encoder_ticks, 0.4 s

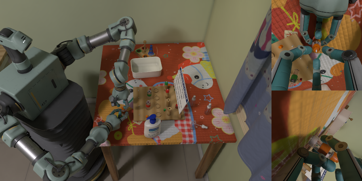R joints 73 14 -108 103 -152 10 -144, 394 203 22, 1 92 -40, 0 40 92, 30, tips 0 28 102, 18 8 152, -19 8 151. L joints 115 46 -120 127 -107 84 -92, 394 213 102, 0 0 -100, -80 -60 0, 27, tips 0 22 146, 18 -10 147, -19 -11 146. Torso joints 251. Base. Camera 836 -369 1102, -33 54 -77, 87 48 -3
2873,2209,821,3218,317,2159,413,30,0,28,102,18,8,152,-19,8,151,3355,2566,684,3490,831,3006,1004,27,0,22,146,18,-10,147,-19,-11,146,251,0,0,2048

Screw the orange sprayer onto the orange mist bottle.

2872,2207,818,3215,317,2161,413,15,0,28,102,0,1,144,-1,2,144,3317,2563,672,3490,794,2980,1029,27,0,22,146,19,-11,146,-19,-11,146,251,0,0,2048
